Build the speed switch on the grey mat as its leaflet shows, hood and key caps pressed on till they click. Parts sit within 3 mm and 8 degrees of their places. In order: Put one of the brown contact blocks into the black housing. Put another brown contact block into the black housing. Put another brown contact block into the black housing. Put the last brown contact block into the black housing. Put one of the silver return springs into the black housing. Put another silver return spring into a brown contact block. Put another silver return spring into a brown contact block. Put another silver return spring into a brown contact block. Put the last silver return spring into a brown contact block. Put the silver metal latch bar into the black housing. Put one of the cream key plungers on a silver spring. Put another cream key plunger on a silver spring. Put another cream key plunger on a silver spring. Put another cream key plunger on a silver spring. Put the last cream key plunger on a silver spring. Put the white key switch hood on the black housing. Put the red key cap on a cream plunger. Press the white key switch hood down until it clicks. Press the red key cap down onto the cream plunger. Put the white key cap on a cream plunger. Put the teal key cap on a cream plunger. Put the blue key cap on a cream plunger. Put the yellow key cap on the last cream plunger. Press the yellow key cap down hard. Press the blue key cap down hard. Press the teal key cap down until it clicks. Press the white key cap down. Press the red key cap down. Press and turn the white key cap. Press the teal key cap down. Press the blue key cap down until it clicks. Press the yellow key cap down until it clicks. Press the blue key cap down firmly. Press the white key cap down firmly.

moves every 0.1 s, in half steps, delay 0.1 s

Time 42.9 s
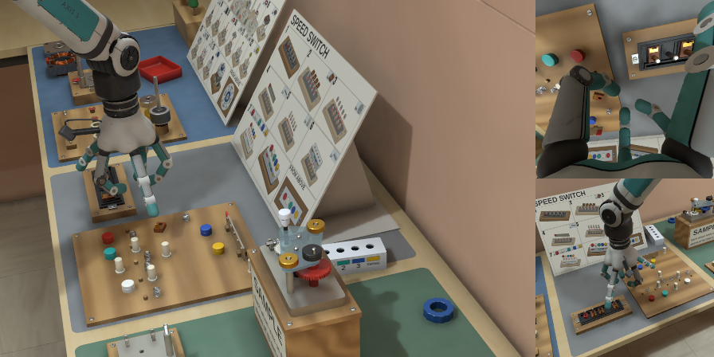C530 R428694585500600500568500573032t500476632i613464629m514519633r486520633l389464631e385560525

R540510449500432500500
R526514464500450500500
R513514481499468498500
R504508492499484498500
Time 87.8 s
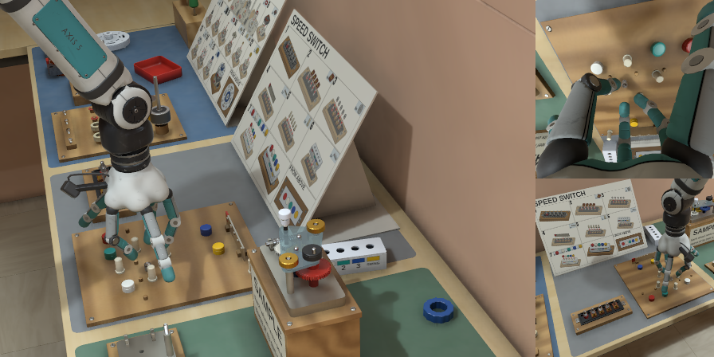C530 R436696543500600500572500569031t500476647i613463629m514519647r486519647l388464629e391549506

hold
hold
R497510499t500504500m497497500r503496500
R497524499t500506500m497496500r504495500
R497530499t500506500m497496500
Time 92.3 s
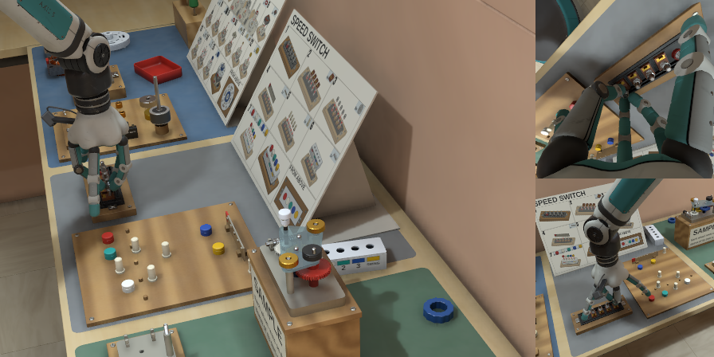C530 R413696597500600500596500527009t500488647i602466638m508511647r493510647l398466638e378562532

R499500498t500502499m499499499r501499499
R499502498t500501500m500500501r501500500
R499502498t500499500m500501500r500501500
Rm501501500r499501500
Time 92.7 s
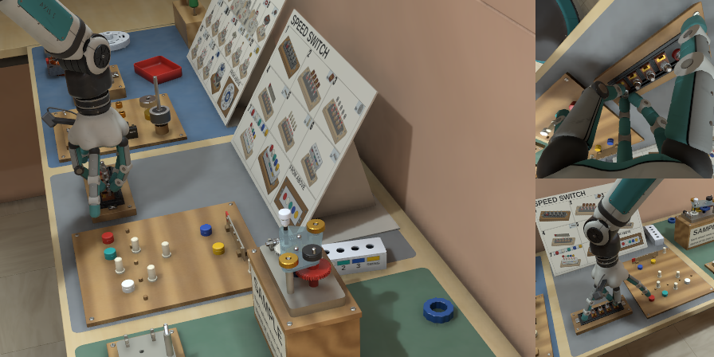C530 R413697597500600500596500527010t500488647i602466638m508511647r493510647l398466638e378563532

R499500496t500499499
Rt500498500m501501500r499501500
Rt500496500m502503500r498503500
R499494498i504499497m501502500l495499497
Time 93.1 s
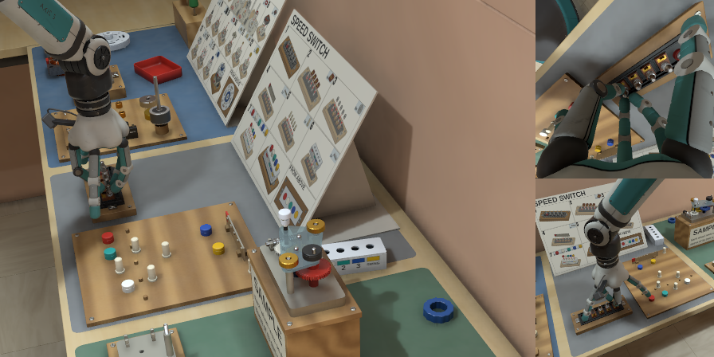C530 R413697597500600500596500527013t500486647i602466638m509512647r492511647l398466638e378563532

R499484498i507498494l492498494
R506476494i508498493l492498494
R529474478i507498494
R555478463l496499496
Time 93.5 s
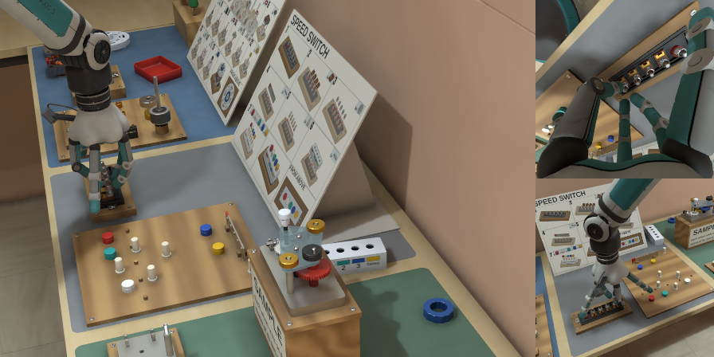C530 R414694596500600500596500527018t500483647i609465632m510514647r490513647l392465633e378561531

R575488453i503499498r500500499l497499497
R585494445l497499497
R588496442
R591498443
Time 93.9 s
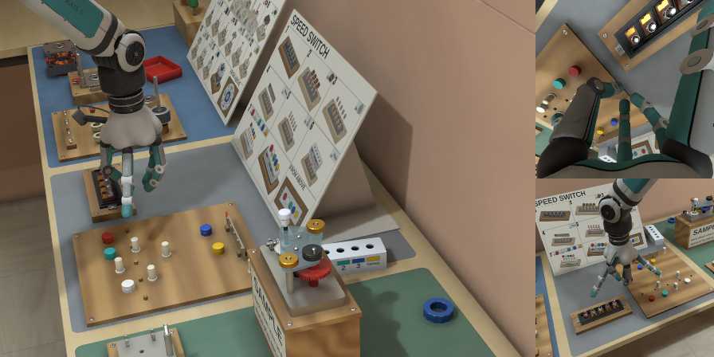C530 R432692585500600500596500527018t500483647i613463629m510514647r490513646l390464632e385560525

R591498443l496499496
R590498441
R588498442l497499497
R587498445
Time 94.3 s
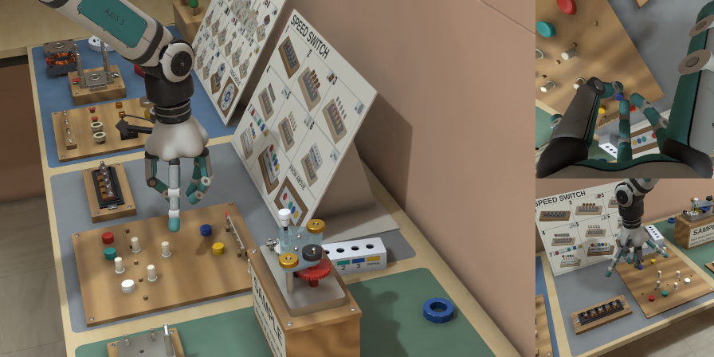C530 R453692573500600500596500527018t500483647i613463629m510514647r490513646l389464631e395563519

R580500449
R567504455
R541510470
R518512486
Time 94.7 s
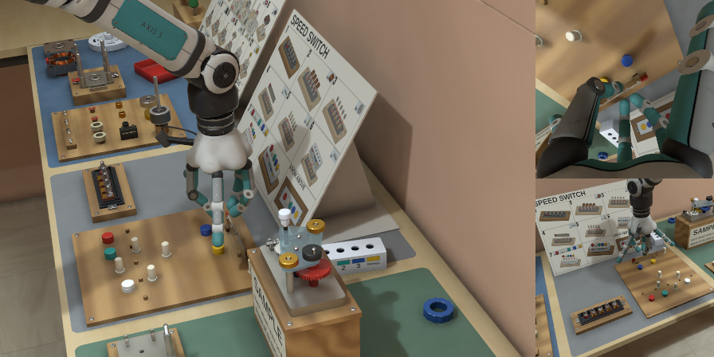C530 R469693562500600500596500527018t500483647i613463629m510514647r490513646l389464631e403568514

R504510494
hold
hold
R499496498
R499498498
